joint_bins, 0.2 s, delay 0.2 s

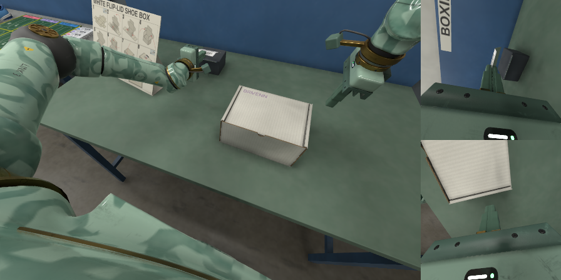R joints 120 21 -116 75 137 -85 -20, 603 -122 196, 10 7 -99, 99 4 10, 0. L joints 98 47 -121 83 -16 -49 57, 734 333 160, 100 -1 -10, -10 -1 -100, 0. Torso joints 279. Base. Head 25 55. Camera 156 31 503, 52 24 -82, 42 -91 0

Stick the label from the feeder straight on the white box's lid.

128 128 128 128 128 128 128 0 134 127 131 156 153 101 117 0 128 128 128 128 128 128
